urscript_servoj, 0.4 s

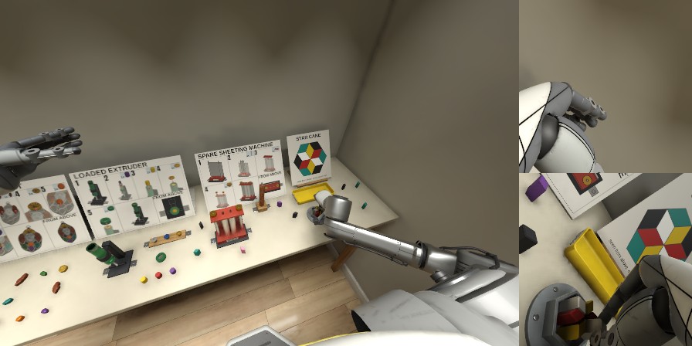R joints 0 57 -35 115 -2 -67 50, 509 -462 62, 3 -41 -91, 100 -3 5, 1, tips 17 38 134, 17 63 135, 7 48 68, -11 46 61. L joints 10 66 -3 134 37 -32 132, 598 288 516, 44 -90 -1, -89 -44 12, 104, tips 9 10 133, 25 -112 135, 7 -113 135, -11 -113 131. Torso joints 845. Base. Camera 133 -25 730, 71 -23 -67, -30 -95 0
servoj([0.0057, 1.0010, -0.6070, 2.0095, -0.0326, -1.1748, 0.8646]) # right
rq_move(252) # right
set_thumb([0.017, 0.038, 0.134]) # right
set_index([0.017, 0.063, 0.135]) # right
set_middle([0.007, 0.048, 0.068]) # right
set_ring([-0.011, 0.046, 0.061]) # right
servoj([0.1681, 1.1555, -0.0523, 2.3419, 0.6484, -0.5597, 2.3123]) # left
rq_move(0) # left
set_thumb([0.009, 0.010, 0.133]) # left
set_index([0.025, -0.112, 0.135]) # left
set_middle([0.007, -0.113, 0.135]) # left
set_ring([-0.011, -0.113, 0.131]) # left
set_torso([0.845])
set_base([0.000, 0.000, 0.0000])

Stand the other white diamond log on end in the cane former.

servoj([0.0037, 0.9931, -0.6100, 1.9979, -0.0415, -1.1657, 0.8663]) # right
rq_move(254) # right
set_thumb([0.017, 0.049, 0.130]) # right
set_index([0.019, 0.052, 0.131]) # right
set_base([0.000, 0.000, -0.0001])
